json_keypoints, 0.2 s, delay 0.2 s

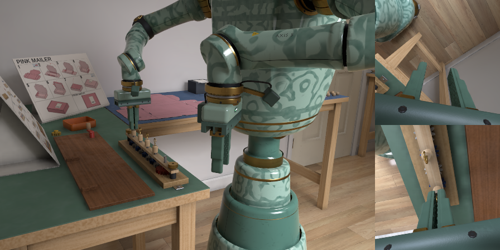R 339 -265 84, 0 0 -100, 100 1 0, 3. L 350 278 153, 0 -1 -100, 76 65 0, 35. Base. Camera 694 789 403, -45 -85 -28, -88 47 1
{"right": {"points": [338.7, -265.2, 204.1, 327.0, -265.1, 84.1, 350.2, -264.8, 84.1]}, "left": {"points": [349.2, 279.4, 273.1, 370.3, 296.2, 153.0, 328.8, 260.3, 153.2]}, "base": [0.0, 0.0, 0.000]}

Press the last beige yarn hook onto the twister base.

{"right": {"points": [338.5, -264.1, 207.7, 328.3, -264.2, 87.7, 348.6, -264.0, 87.7]}, "left": {"points": [348.7, 279.8, 273.3, 369.9, 296.6, 153.2, 328.4, 260.8, 153.4]}, "base": [-0.1, 0.0, 0.000]}
